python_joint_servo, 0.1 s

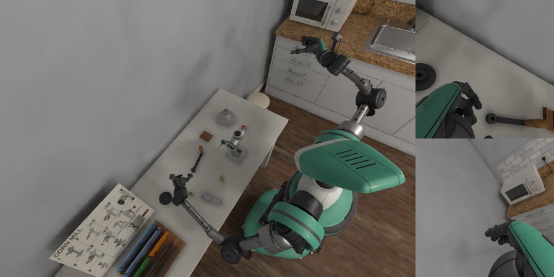R joints 39 99 20 121 60 -90 131, 404 -443 625, 96 6 -27, 6 -100 -2, 96, tips 15 -12 123, 21 106 124, 4 106 125, -13 107 122, -28 104 102. L joints 36 40 -12 85 67 -72 66, 599 258 151, 10 -86 -51, -76 -39 51, 27, tips 16 -17 106, 16 -76 107, 6 -43 74, -10 -40 66, -22 -39 60. Torso joints 300. Base. Camera 157 447 1257, 38 -35 -86, -78 -62 -9
right.servo_j([0.673, 1.733, 0.349, 2.107, 1.041, -1.578, 2.295])
right.gripper.move(0.096)
right.move_thumb(0.015, -0.012, 0.123)
right.move_index(0.021, 0.106, 0.124)
right.move_middle(0.004, 0.106, 0.125)
right.move_ring(-0.013, 0.107, 0.122)
right.move_little(-0.028, 0.104, 0.102)
left.servo_j([0.620, 0.699, -0.212, 1.488, 1.172, -1.253, 1.151])
left.gripper.move(0.027)
left.move_thumb(0.016, -0.017, 0.106)
left.move_index(0.016, -0.076, 0.107)
left.move_middle(0.006, -0.043, 0.074)
left.move_ring(-0.010, -0.040, 0.066)
left.move_little(-0.022, -0.039, 0.060)
torso.move(0.300)
base.move(0.000, 0.000, 0.000)

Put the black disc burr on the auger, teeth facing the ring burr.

right.servo_j([0.673, 1.734, 0.349, 2.107, 1.041, -1.577, 2.295])
left.servo_j([0.702, 0.730, -0.273, 1.392, 1.072, -1.273, 1.106])
left.move_index(0.016, -0.076, 0.108)
left.move_middle(0.006, -0.043, 0.075)
left.move_ring(-0.010, -0.041, 0.066)
